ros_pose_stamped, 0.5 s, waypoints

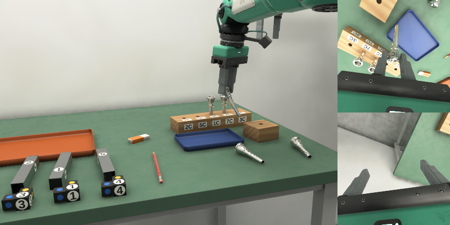R 667 -28 267, 2 3 -100, 8 100 4, 110. L 615 363 138, 12 3 -99, 6 100 4, 26. Camera 140 1192 319, 62 -75 -25, -78 -63 -3
right_pose: {position: {x: 0.6667, y: -0.0276, z: 0.2670}, orientation: {x: 0.041, y: 0.999, z: 0.017, w: 0.008}}
right_gripper: {position: 0.1100}
left_pose: {position: {x: 0.6148, y: 0.3633, z: 0.1379}, orientation: {x: 0.032, y: 0.998, z: 0.017, w: 0.059}}
left_gripper: {position: 0.0259}

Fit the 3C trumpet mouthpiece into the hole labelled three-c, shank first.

right_pose: {position: {x: 0.6667, y: -0.0276, z: 0.2671}, orientation: {x: 0.041, y: 0.999, z: 0.017, w: 0.008}}
left_pose: {position: {x: 0.6322, y: 0.2557, z: 0.1578}, orientation: {x: -0.112, y: 0.949, z: 0.064, w: 0.289}}
left_gripper: {position: 0.0002}
